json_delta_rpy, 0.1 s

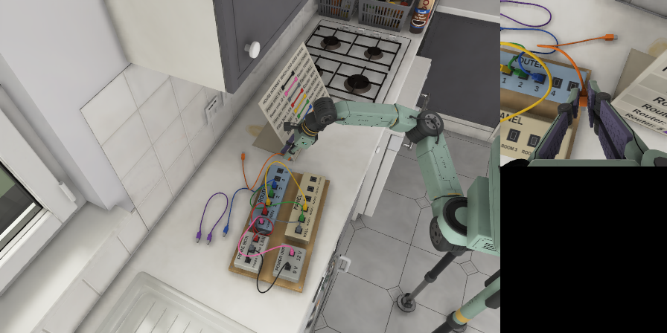R 803 -156 128, 46 12 -88, 26 -97 1, 12. Base. Camera 575 707 1197, 25 -56 -79, -94 -34 -6

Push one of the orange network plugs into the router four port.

{"arm": {"grip": 0.00}, "base": {"forward": 1.5, "left": 0.0, "turn_left": 0.0}}
